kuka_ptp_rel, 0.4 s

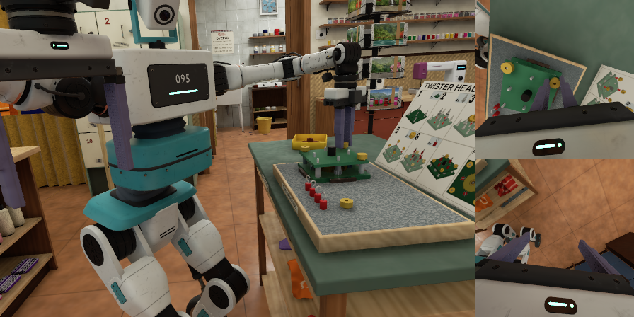R joints -3 110 25 116 -63 100 -147, 330 -386 219, 0 0 -100, 0 -100 0, 128. L joints 99 66 -91 102 -85 96 -168, 445 357 102, 0 0 -100, 40 91 0, 26. Torso joints 262. Base. Camera 707 -564 333, -56 78 -28, 82 57 -6

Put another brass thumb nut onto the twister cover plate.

R: PTP_REL {A1 0.05, A2 -0.05, A3 -0.01, A4 0.03, A5 -0.02, A6 0.04, A7 0.01}
L: PTP_REL {A1 -0.01, A2 0.04, A3 0.03, A4 0.05, A5 -0.03, A6 0.02, A7 0.18}
L: GRIP(41.8)
